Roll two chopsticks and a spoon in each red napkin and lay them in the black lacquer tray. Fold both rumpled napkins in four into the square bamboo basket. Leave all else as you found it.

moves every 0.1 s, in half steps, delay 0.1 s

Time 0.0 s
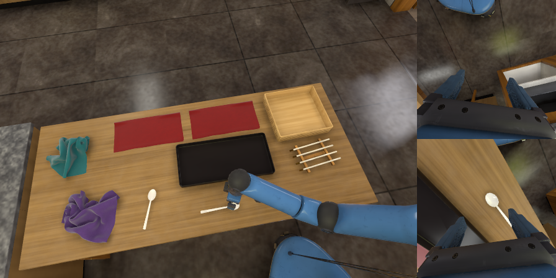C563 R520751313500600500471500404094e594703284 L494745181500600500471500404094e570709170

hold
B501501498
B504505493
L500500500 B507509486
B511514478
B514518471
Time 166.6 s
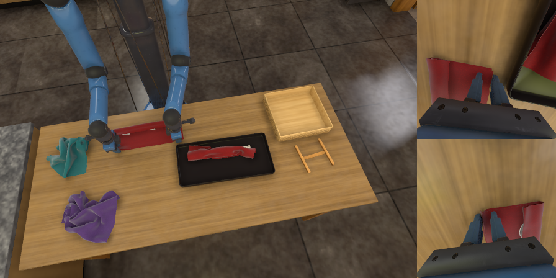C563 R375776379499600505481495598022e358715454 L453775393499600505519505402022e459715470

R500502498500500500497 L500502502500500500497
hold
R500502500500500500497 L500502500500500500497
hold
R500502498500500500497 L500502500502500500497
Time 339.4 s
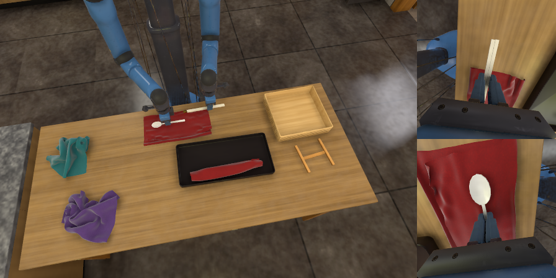C563 R437774416500600500481500598007e387717478 L494760431500600500519500402013e495716510

hold
hold
R500500502500500500514
hold
hold
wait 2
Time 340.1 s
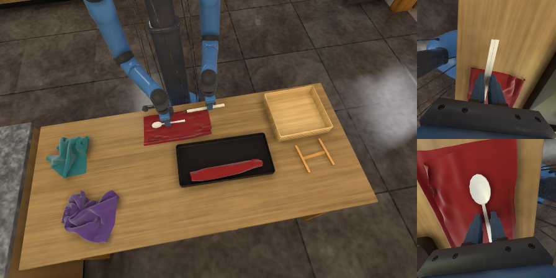C563 R437774416500600500481500598021e387717479 L494760431500600500519500402013e495716510

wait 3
R500492500 L498500500
R498484500 L494502500
R496474500 L488502498
R492468502 L482504498
R482472504 L476506496
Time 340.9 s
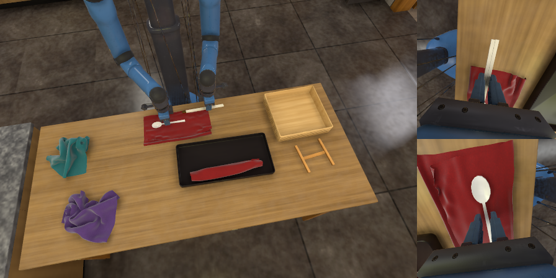C563 R437769416500600500481500598021e387717479 L491760431500600500519500402013e496716509

R470482506 L470506494
R460490508 L464508494
R456494510 L460508494
R454498510 L460508494
R452498510 L462510494
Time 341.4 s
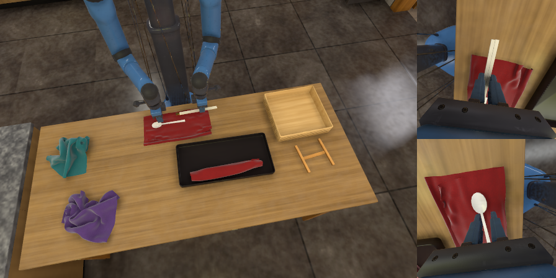C563 R426766418500600500481500598021e383716486 L481763429500600500519500402013e497716506

R454498510 L462510494
R456500512 L460510494
R458504516498500500500 L458512492
R460510518496500500500 L458514492
R462512520494500500500 L460514494
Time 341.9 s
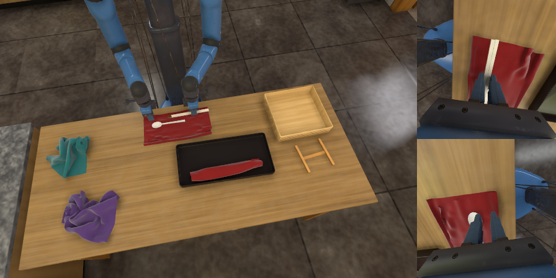C563 R414767422501600498481502598021e380714495 L470766427500600500519500402013e497717502

R466512520494500500500 L462514494
R476510516 L470512496
R486506510496500500500 L482506496
R494502504 L492502498
hold
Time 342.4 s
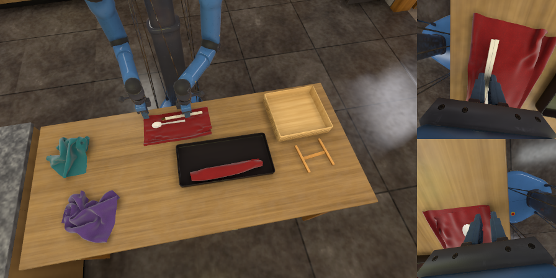C563 R408769426501600495481506598021e379712503 L463769426500600500519500402013e496717498

R500500500
hold
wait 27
L500502500
L500506500
L500512500
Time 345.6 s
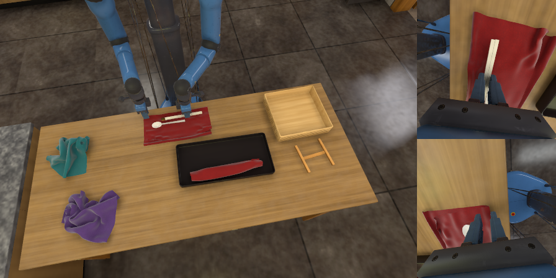C563 R408770426501600495481506598021e379712503 L463770426500600500519500402013e496717498

L500516500
L500516500
L500516498
L500512498
L502508500
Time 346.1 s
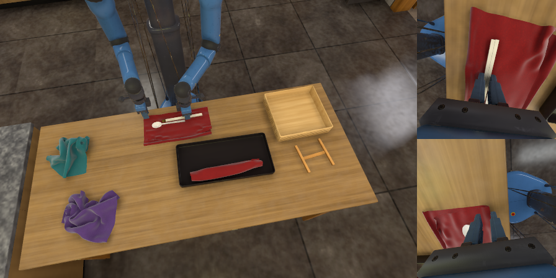C563 R408770426501600494481506598021e379712503 L463774425500600500519500402013e496717498

hold
hold
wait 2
L500500500500500498508
hold
hold
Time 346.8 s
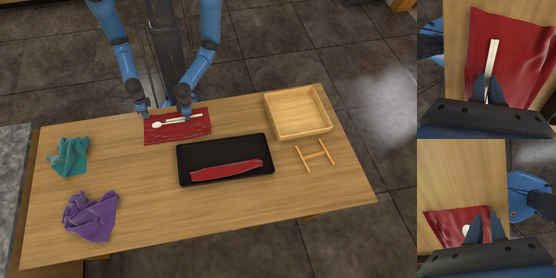C563 R408770426501600495481506598021e379712503 L464775425501600500519500402013e496717498

hold
hold
hold
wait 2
R498500500500500500510 L500490500
L502480502
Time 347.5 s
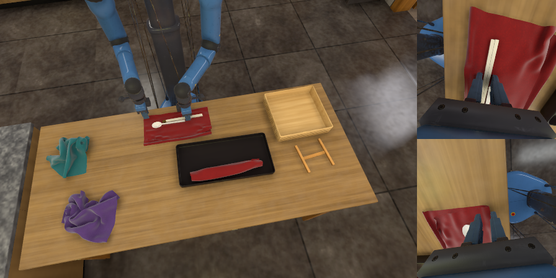C563 R408770425501600494481506598021e379712503 L464774425501600500519500402021e496717498

R498502500 L510474508
R498502502 L520474514498500500500
R498502502 L534482522
L546496530496500500500
L552504537
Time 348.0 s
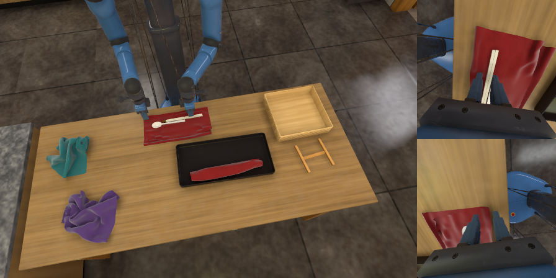C563 R407770426501600495481506598031e379712504 L471769430500600498519498402021e499716506

R500502500 L554506537496500498500
R500502500 L552506535496500498500
L548504532
L536504524498500500500
R500500500 L524502516
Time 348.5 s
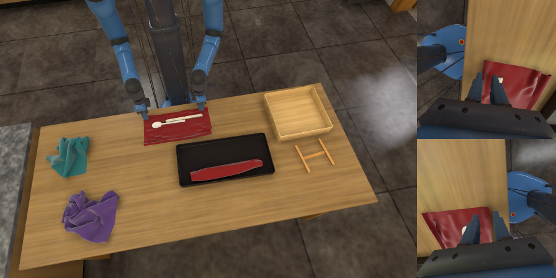C563 R408770426501600494481506598031e379712504 L483770439501600496519496402021e500714518

L512500506498500498500
hold
hold
hold
hold
R500502500 L500502502500500500510
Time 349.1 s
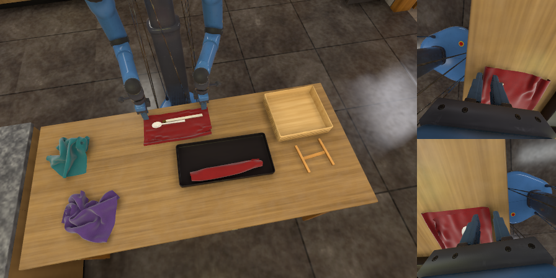C563 R408771426501600495481506598031e379712504 L485770440501600495519494402021e500713522

R500504500 L500506502
R500508500 L500508500
R500510500 L500510500
R500512500 L500512500
R500514500 L500514500
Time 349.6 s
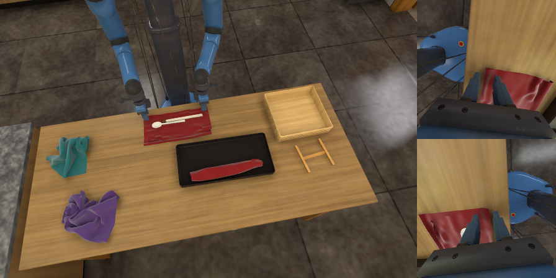C563 R408773426501600495481506598031e379712504 L485772440501600495519494402031e500713522

R500514500 L500514500
R500512500 L500512500
R500508500 L500508500
R500506500 L500504500
hold
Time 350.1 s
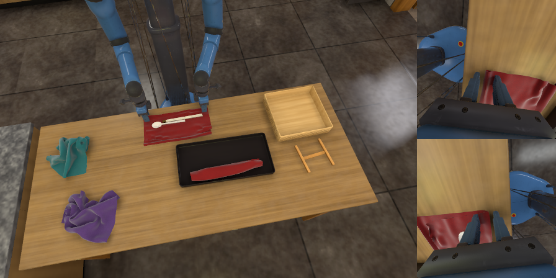C563 R408776426501600495481506598031e379712503 L485775440501600495519494402031e500713522

hold
R500504500500500500497 L500504500500500500497
L500504498
R500504498
hold
R502504496500500500497 L500502496500500500497
L500502496500500500500
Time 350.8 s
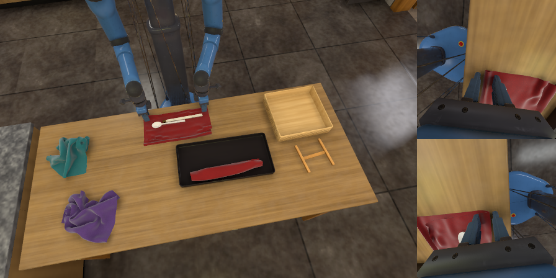C563 R407776426501600495481505598026e379712503 L485775441501600495519495402026e500713521

R502502494498500500497 L500502496500500500497
hold
R500502498500500500497 L500502500500500500497
hold
R500502500500500500497 L500502500500500500497
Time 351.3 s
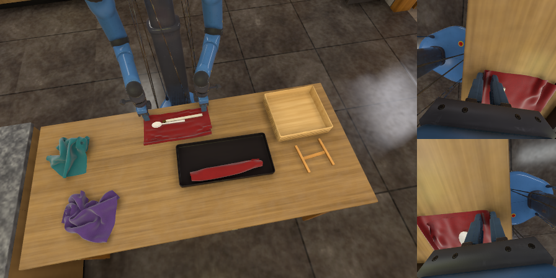C563 R408776425501600495481505598020e379712503 L485775440501600495519495402020e500713521

hold
R500504500500500500497 L500502502500500500497
hold
R500502502500500500497 L502504500500500500497
hold
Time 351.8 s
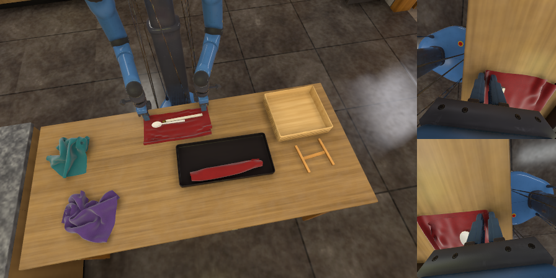C563 R408776425501600495481505598011e379712503 L485775440501600494519494402012e500713521

R500504500500500500497 L500502500500500500497
hold
L500504500502500500497
hold
hold
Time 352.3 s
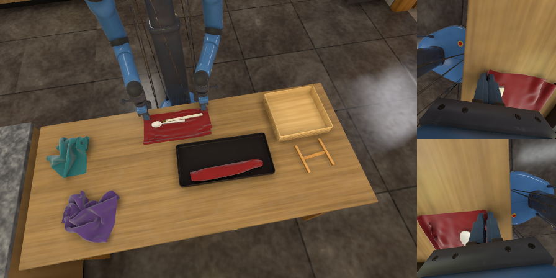C563 R408776426501600494481506598009e379712503 L485775440501600495519495402005e500713521

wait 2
R500504496 L502504498500500500500
R500504494 L502504496
R500504494 L502506494
R500504494 L502506494
R502504494 L502504494
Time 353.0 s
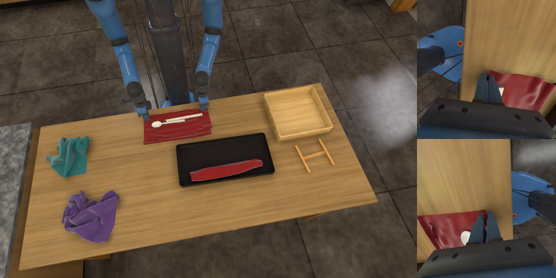C563 R408776425501600494481506598009e379712502 L485775439501600494519494402005e500713520

R502504494
L502506496
hold
R500504498
hold
